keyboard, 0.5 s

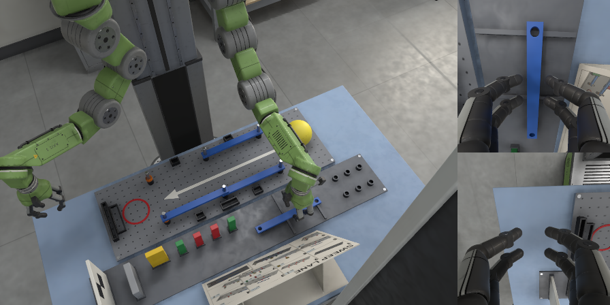R -630 1183 537, 0 100 0, 90 0 43, 32, tips 18 -24 146, 18 24 147, -18 24 146, -18 -25 147. L 160 1282 558, 0 100 0, 44 0 -90, 31, tips 18 23 146, 18 -24 146, -18 -24 146, -18 23 146. Base. Camera 1325, -4 85 52, 100 5 0

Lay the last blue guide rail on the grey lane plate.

R> x1 L> a1 f25
